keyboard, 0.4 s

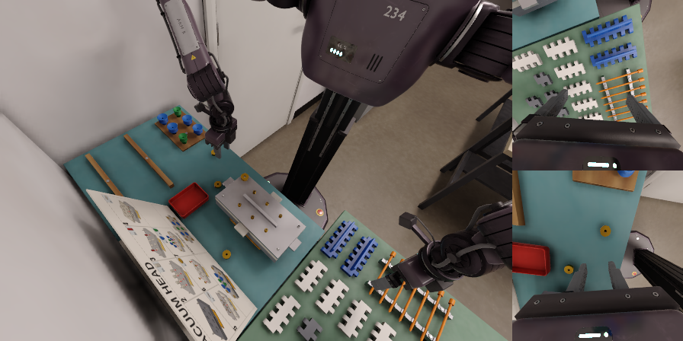R -57 648 511, 0 100 0, 51 0 86, 40. L 385 558 100, 0 100 0, 92 0 39, 110. Base. Camera 740, 8 83 55, 100 -9 0

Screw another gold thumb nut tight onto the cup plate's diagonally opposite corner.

R> a30 f23 w41 q25
